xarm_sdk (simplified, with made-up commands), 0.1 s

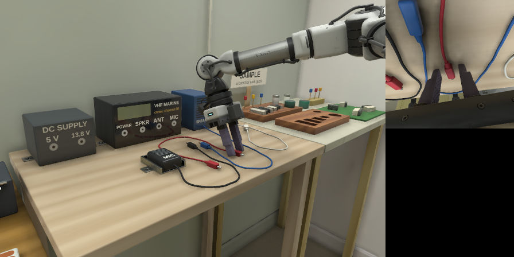R 646 -164 15, -42 -3 -91, 9 -100 0, 31. Camera 237 387 277, 69 -66 -29, -69 -72 3
arm.set_servo_cartesian([645.5, -164.5, 15.5, -179.8, 24.7, 5.1])
arm.set_gripper_position(239)

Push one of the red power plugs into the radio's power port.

arm.set_servo_cartesian([645.7, -164.3, 15.4, -179.8, 24.9, 5.1])
arm.set_gripper_position(0)
